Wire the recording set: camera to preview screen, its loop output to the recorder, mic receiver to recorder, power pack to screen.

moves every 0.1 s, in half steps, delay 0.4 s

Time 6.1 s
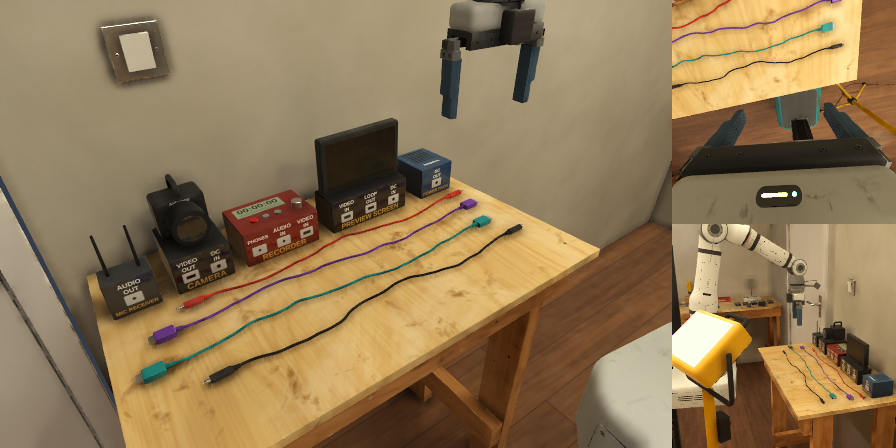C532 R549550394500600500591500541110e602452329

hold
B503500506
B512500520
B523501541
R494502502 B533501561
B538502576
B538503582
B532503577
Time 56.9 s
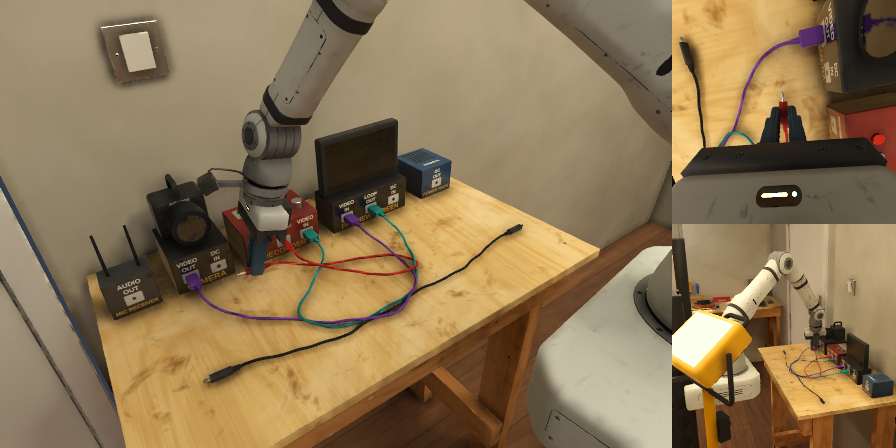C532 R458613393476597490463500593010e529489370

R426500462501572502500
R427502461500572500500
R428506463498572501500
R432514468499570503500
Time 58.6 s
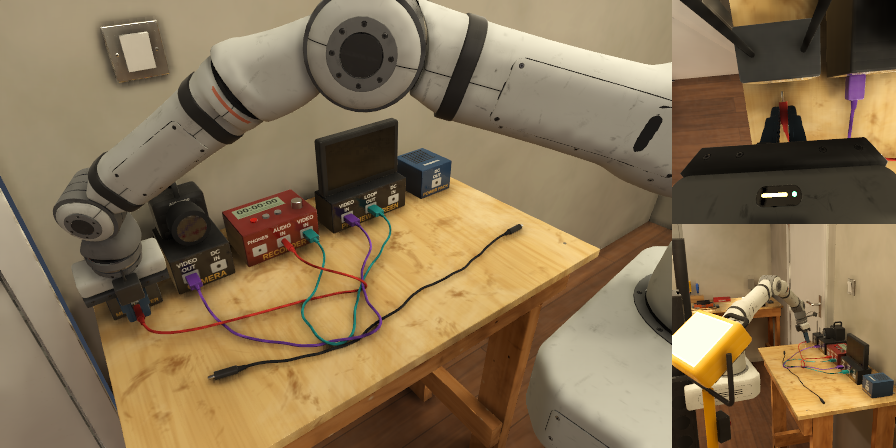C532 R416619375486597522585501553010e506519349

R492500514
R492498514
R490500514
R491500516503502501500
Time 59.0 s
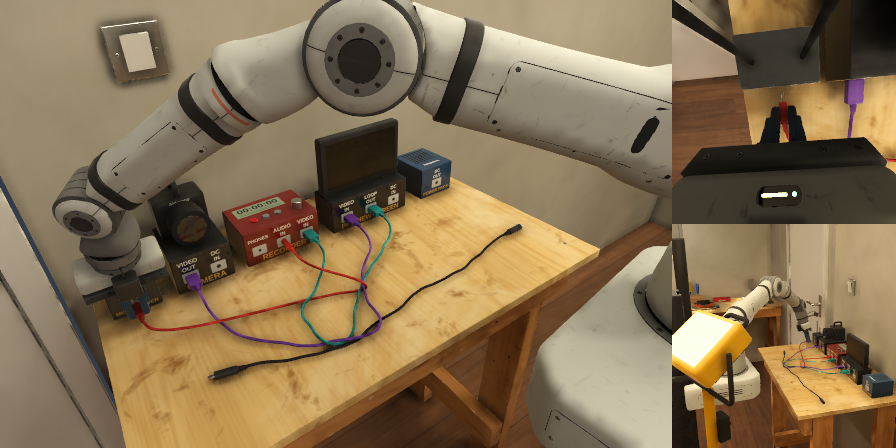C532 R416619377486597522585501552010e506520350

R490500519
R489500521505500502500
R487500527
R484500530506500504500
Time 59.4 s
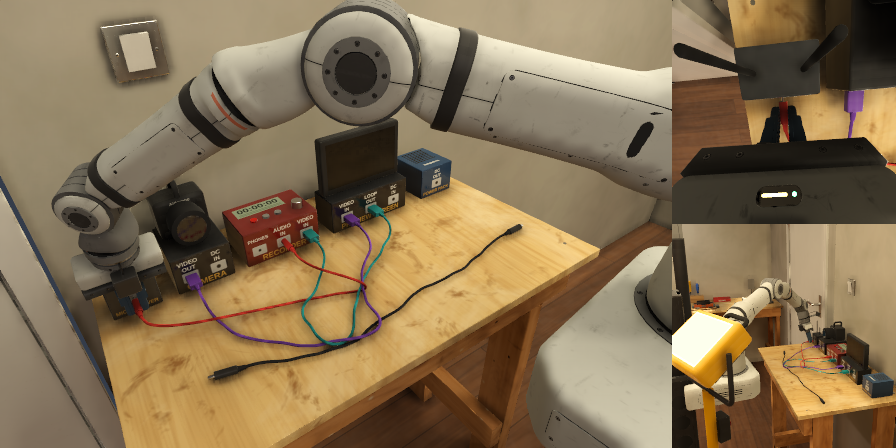C532 R414619379486597522585500552010e505523351

hold
hold
R491500516503502503500
R497498508501502502500
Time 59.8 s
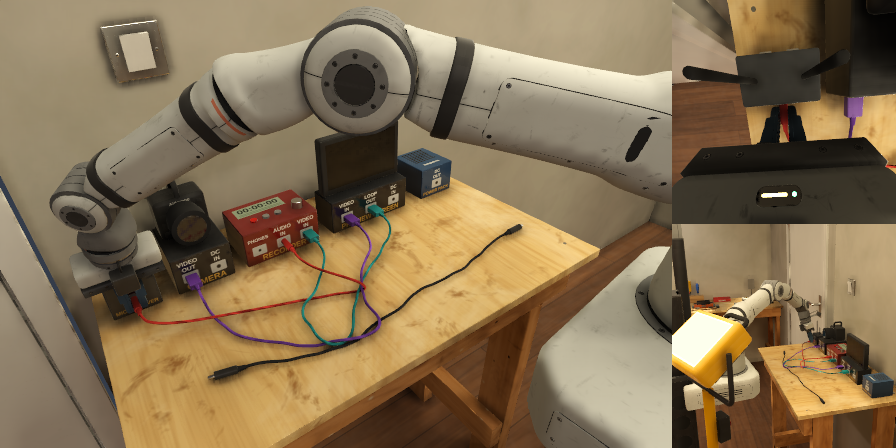C532 R413619381486596523585500552010e504525352

R501498502
R503498497
R505498496500500500500
hold
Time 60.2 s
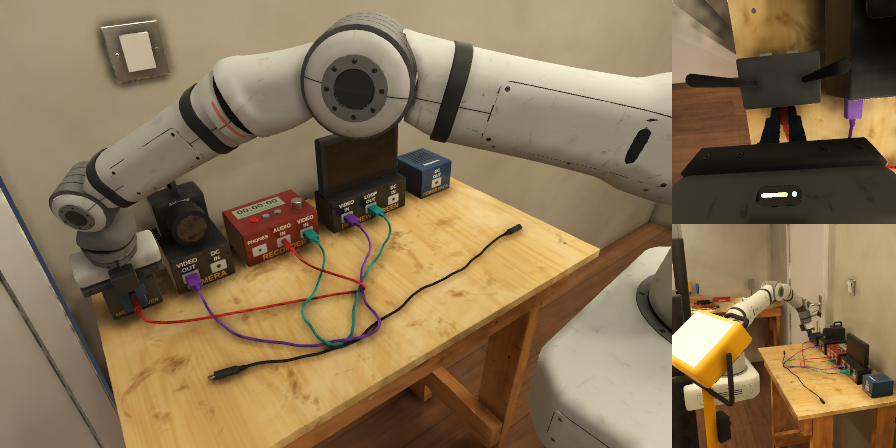C532 R413619381487597523585499552010e504526352

hold
R505498496499502498515
hold
hold
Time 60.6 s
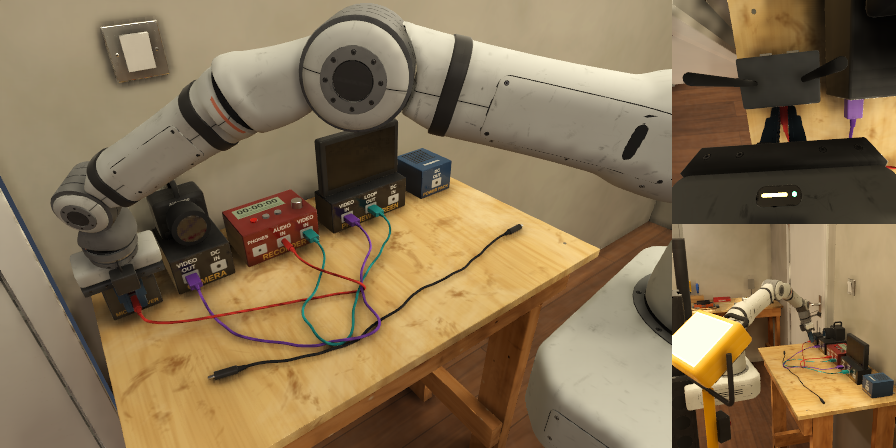C532 R413619381486596523585500552010e505524352

R501498497500500500500
R501498497
R507480491500496500500
R517460483500488500500
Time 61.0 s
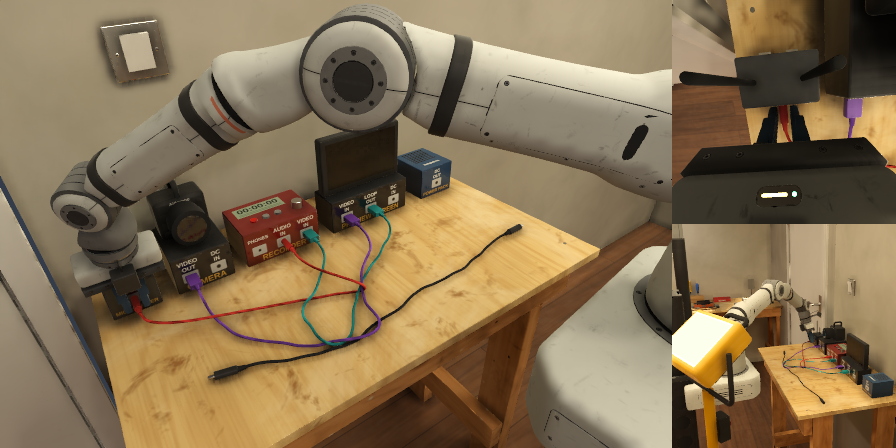C532 R414619380487597522586500552021e505524352

R530454472500472500500
R547466465500458500500
R560478456500444500500
R570484452500438500500
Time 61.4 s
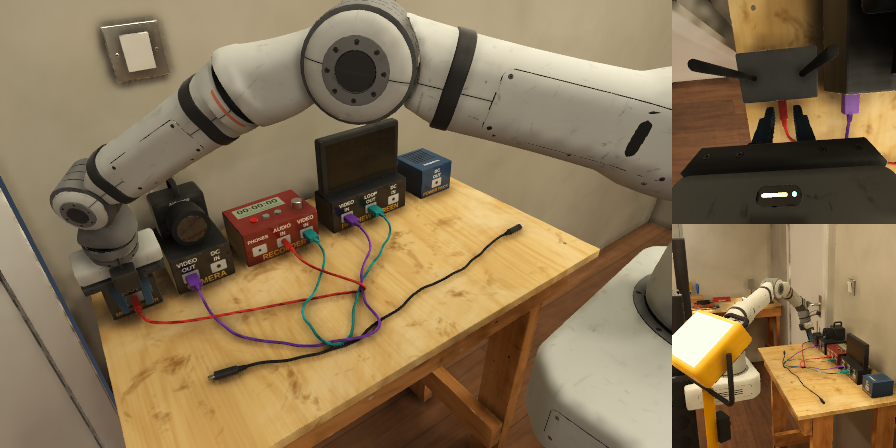C532 R414616379486597522584500553025e505522351

R573492449499436498500
R574498448499436498500
R574502446499436498500
R574502446500436500500
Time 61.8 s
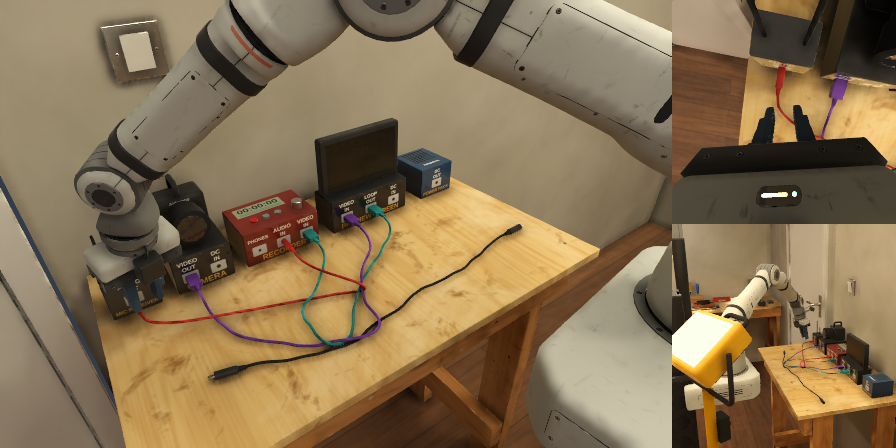C532 R425610371480596517563500578025e512505349

R571510450500436500500
R568518453499438498500
R558524461499446498500
R545524468499456498500
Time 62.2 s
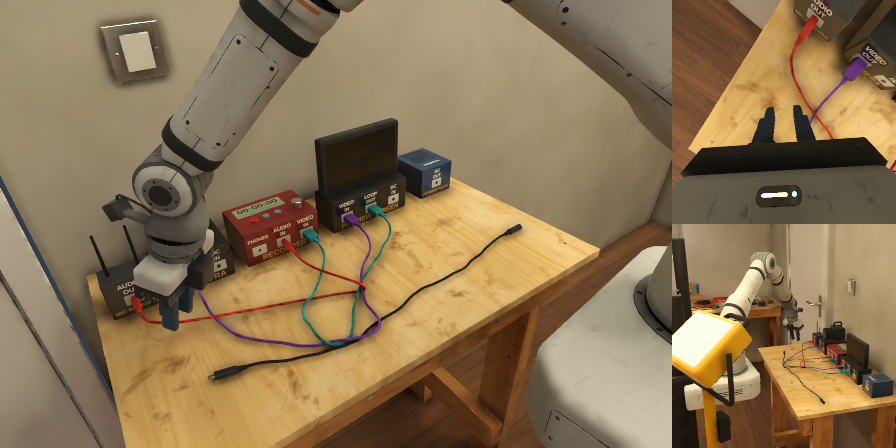C532 R440610361475597506522500598025e521490347

R530518478500468500500
R518512487500478500500
R509506495
hold
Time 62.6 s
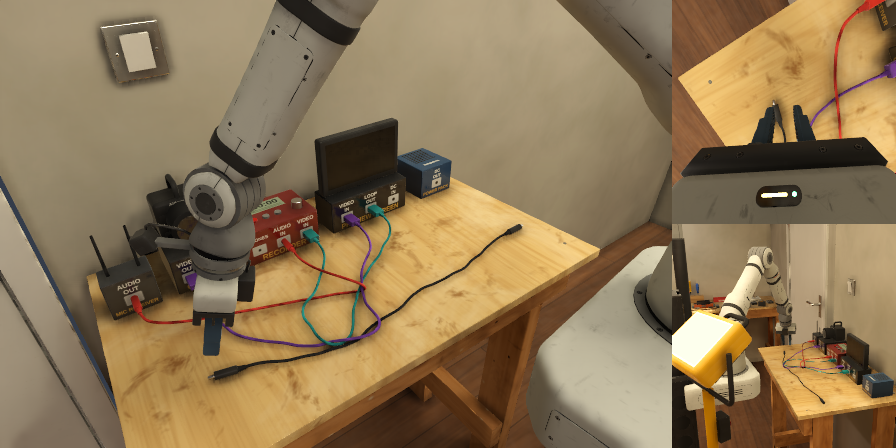C532 R453613352475597495482500598025e526484346

hold
R500500500
R499504498500500500495
R496522500500498500500
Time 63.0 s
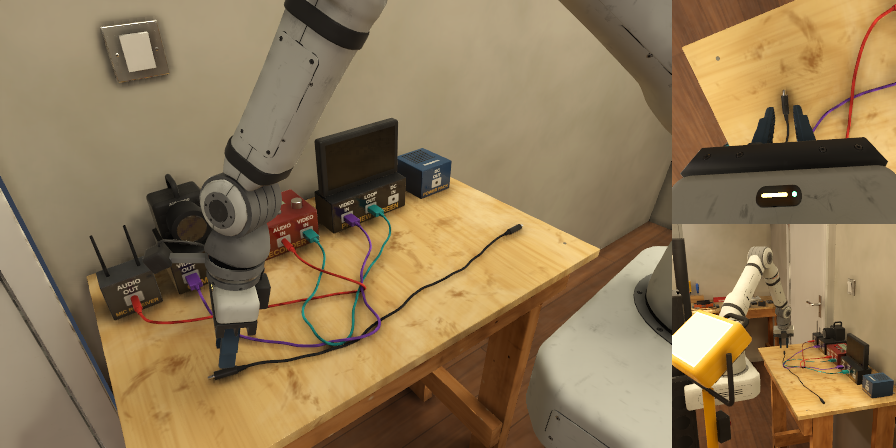C532 R457616350475597492469500595025e526484346

R491542499
R492546501
R496536500
R500518500
R500506500500500500480
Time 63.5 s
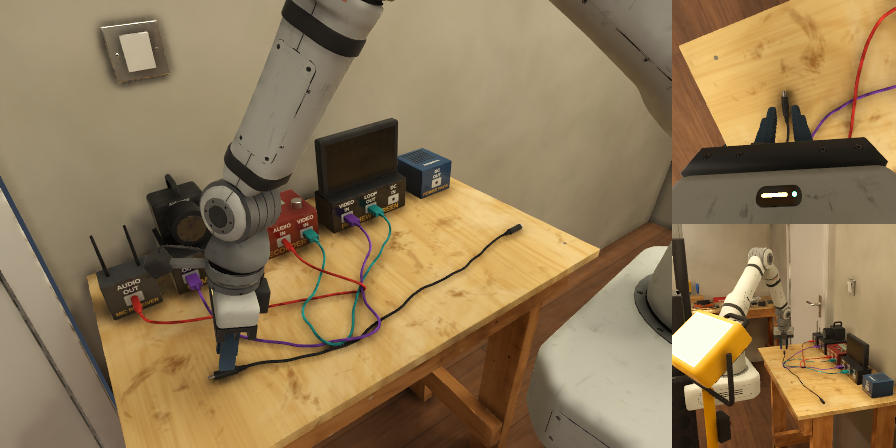C532 R456618349476597492468500595020e525485346

hold
hold
hold
hold
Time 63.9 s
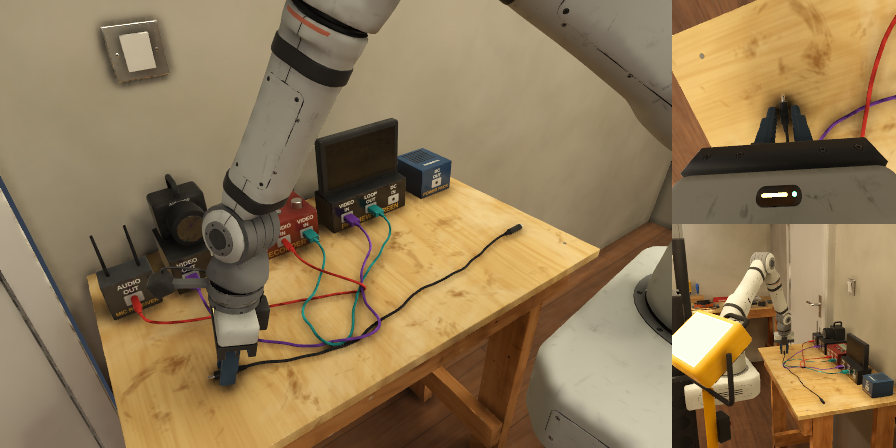C532 R455625349476597492468500595020e521491346

hold
R502496499
R504478500500504500500
R507456502500512500500
R515440501500530500500
R524438502500546500500
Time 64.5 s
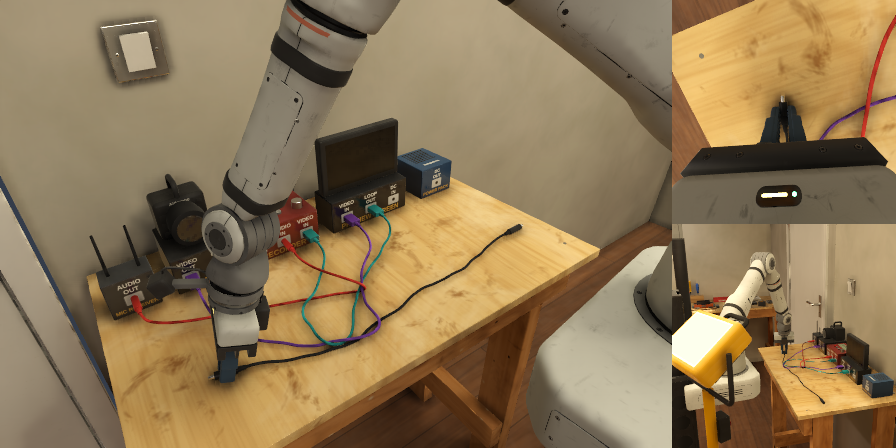C532 R455625349476597492469500595010e521491346

R533434502500558500500
R539428507500564500500
R547428512499566498500
R557436519499564498500
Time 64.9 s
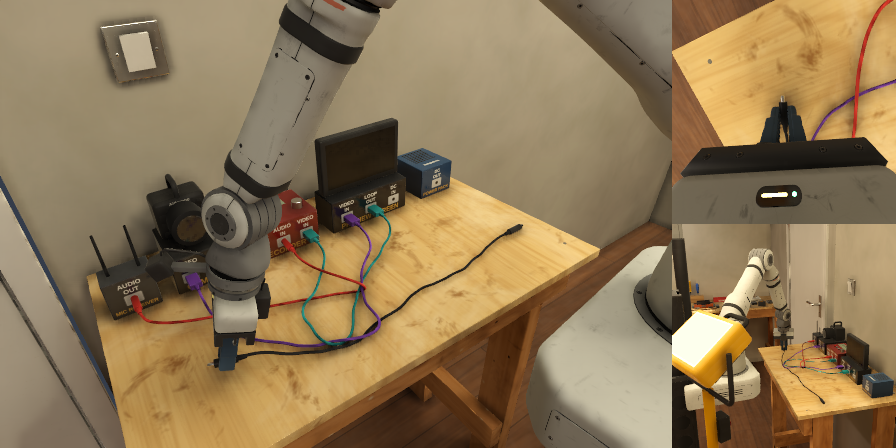C532 R457617350475597494478500598010e525485345

R572450532499558498500
R586464546499552496500
R597482557496540495500
R601496564496528495500
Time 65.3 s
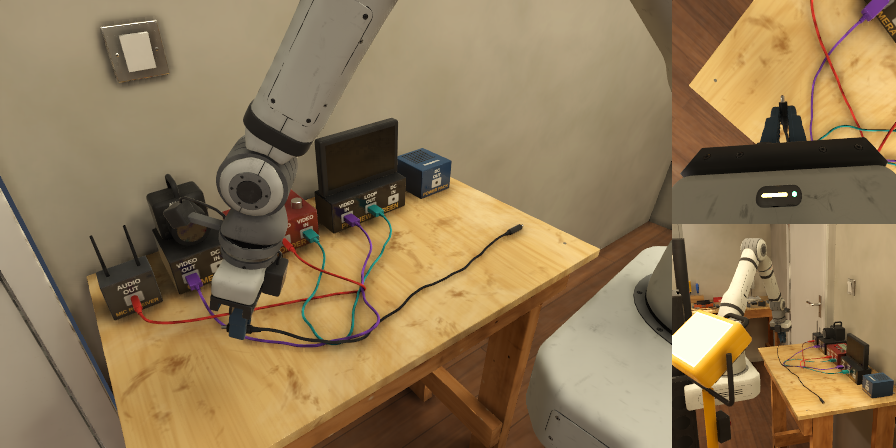C532 R465603351475597505521500598010e537473341

R602504566497522497500
R602504566498522494500
R600504565498522494500
R600504567498522494500
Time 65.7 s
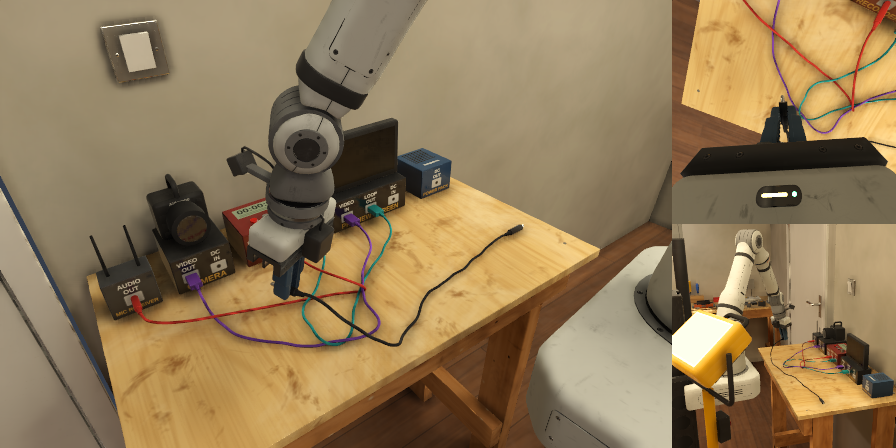C532 R481595360480597512554501584010e549465343

R602504566497522497500
R602504566497522497500
R599504569499520496500
R591506577499520496500
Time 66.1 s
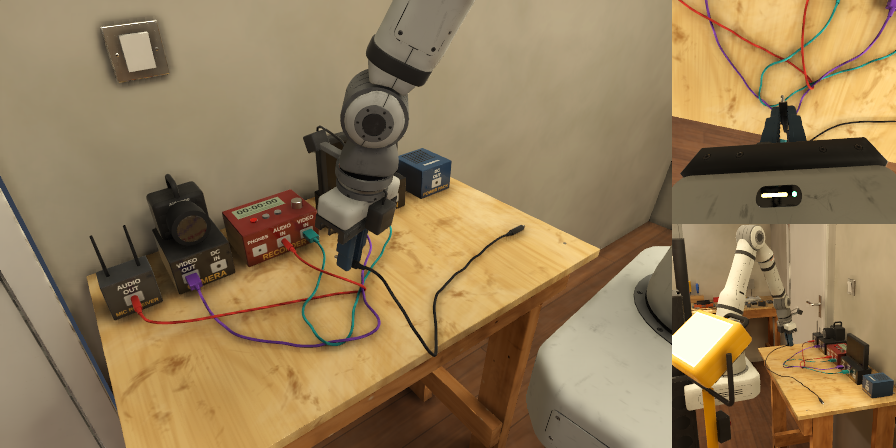C532 R502596373484598513567501574010e559461349

R578512588500518496500
R564518600501514497500
R541524608504510500500
R524528615507508502500
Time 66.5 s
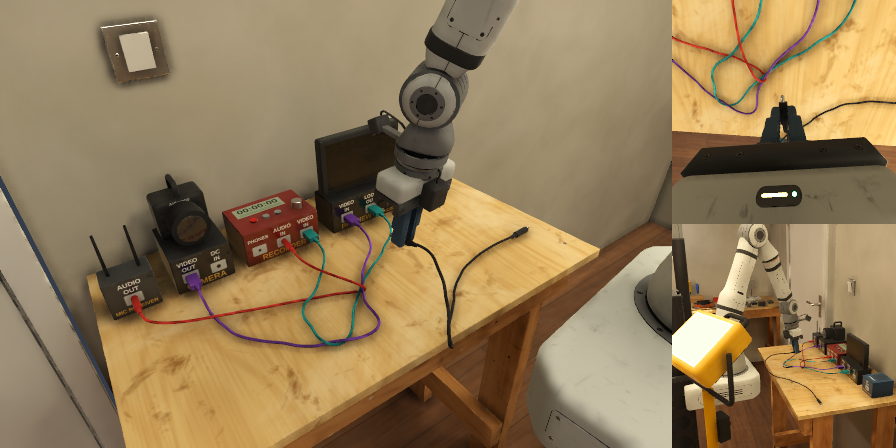C532 R523597387488599512577501563010e568458355

R504530618508504503500
R490532619508502503500
R484534620510500505500
R483538613510498505500
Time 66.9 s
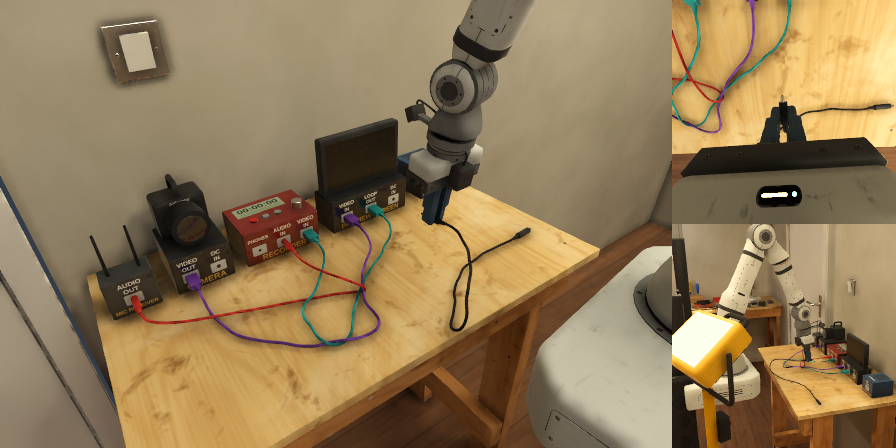C532 R536601407490599513584501555010e571460366

R479548591
R477556569503500503500
R477546545
R482530531
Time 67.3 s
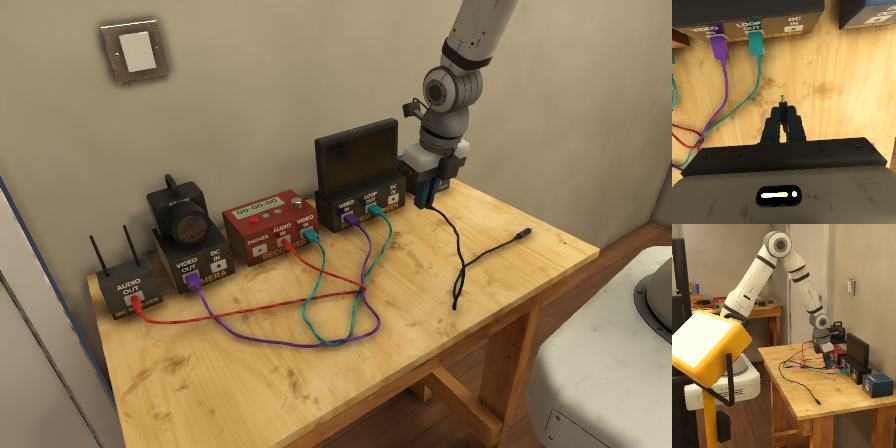C532 R535607430488598519585500553010e568469382

R489512515
R495504504
hold
hold
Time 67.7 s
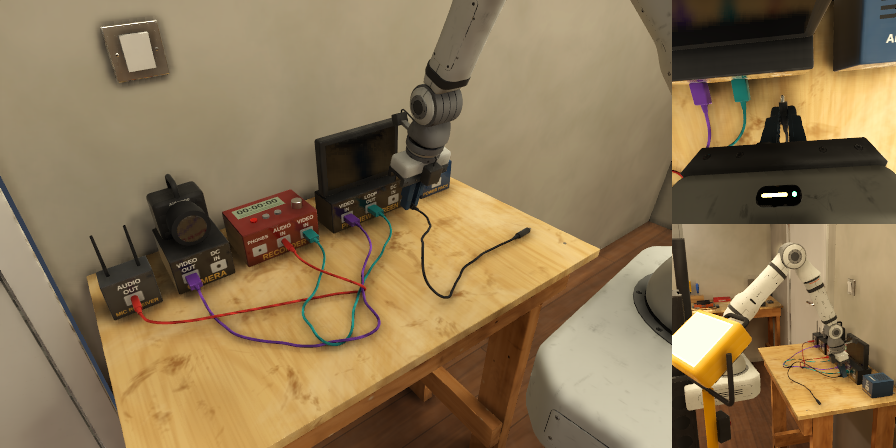C532 R531617446486597521585500553010e563479394

R500500500
hold
hold
hold
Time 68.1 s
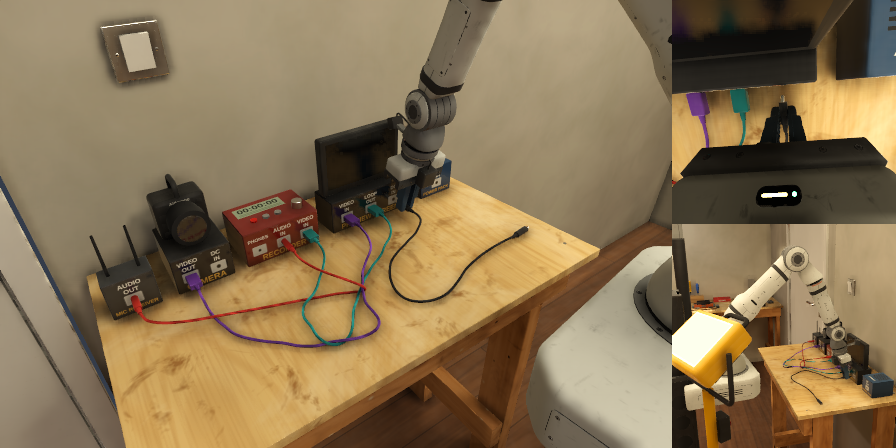C532 R530619447486597522585500553010e562481396

hold
R498500507
R495498515
R494498517
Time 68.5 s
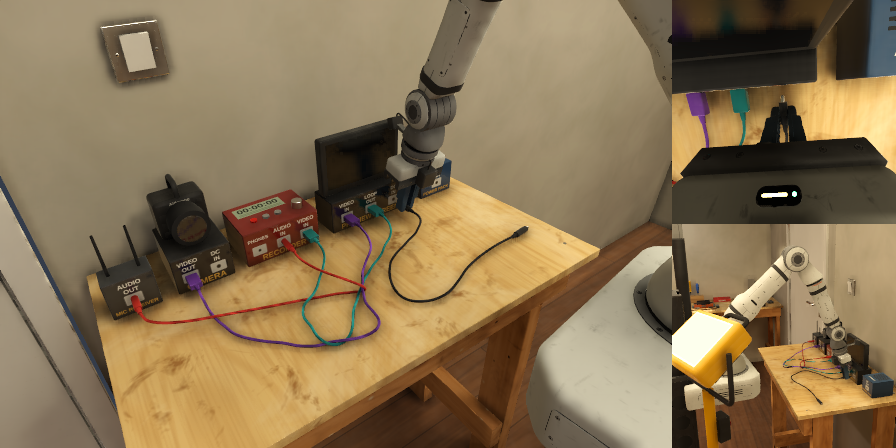C532 R530619447486597522585500553010e562481396

R492498514502502499500
R492500512
R490500514
R490500519503498501500
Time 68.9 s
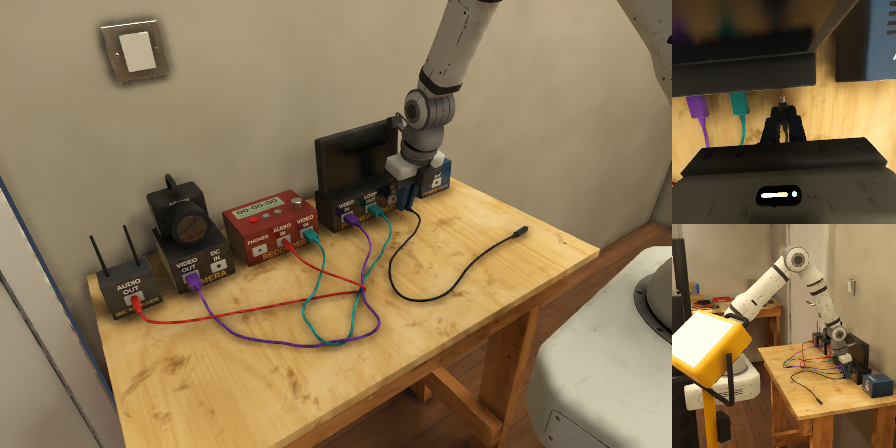C532 R529619449486597521585500553010e562482396

R487500522503500503500
R484500525506500504500
R482500531
hold
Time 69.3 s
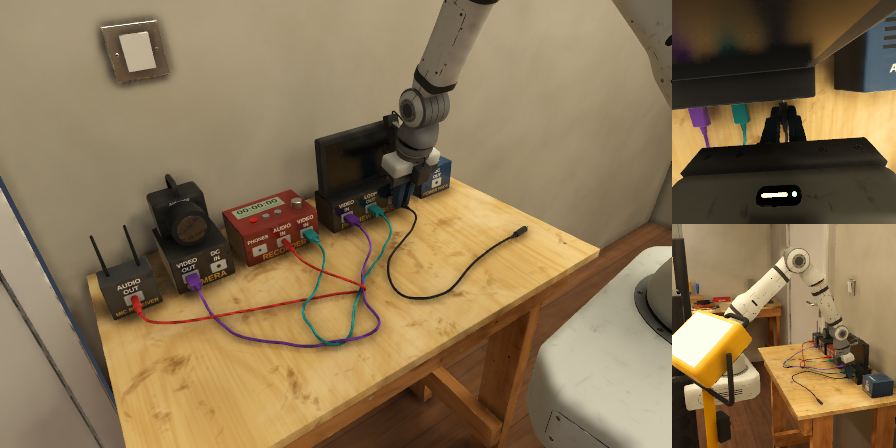C532 R528619451487597522585500552010e561483397

hold
R491500516
R495500508503500503500
R499500503503500501500
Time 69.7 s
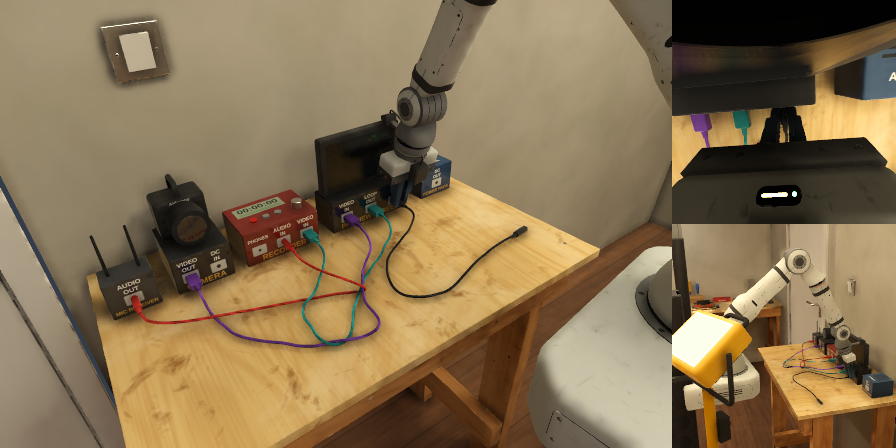C532 R527619452487597522585500552010e561484398

R501498497
R503498497
R503498497500500500500
hold
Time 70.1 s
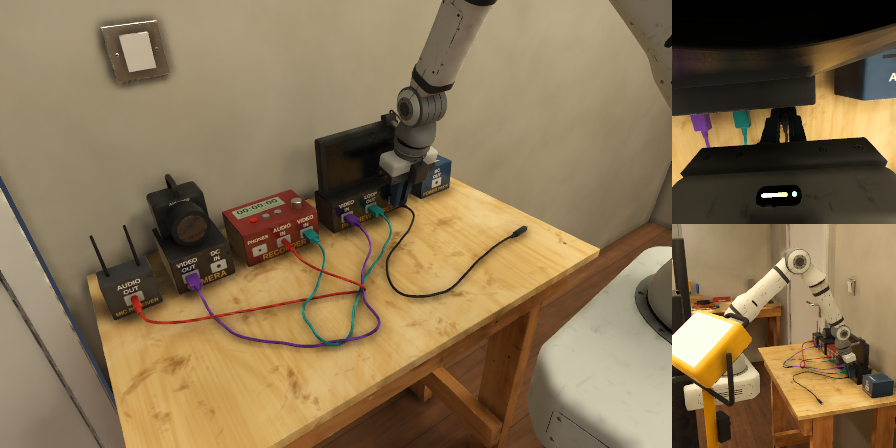C532 R527619452487597522585500553010e561484398

hold
hold
hold
hold
